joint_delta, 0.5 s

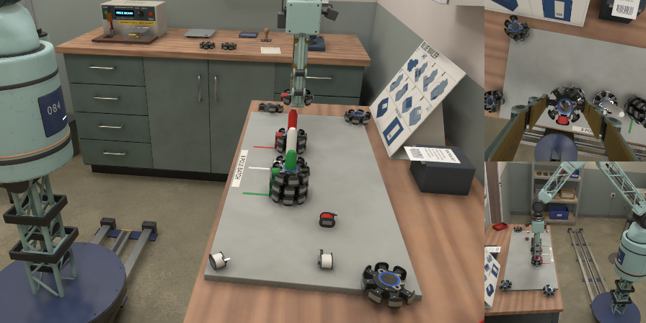R joints -2 44 101 2 34 -2, 822 33 1022, 1 2 -100, 4 -100 -2, 86. Torso joints 262. Base. Camera 807 -1071 1384, -10 88 -46, 99 12 1

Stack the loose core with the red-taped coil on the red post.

R515503508482494522491 B500500500
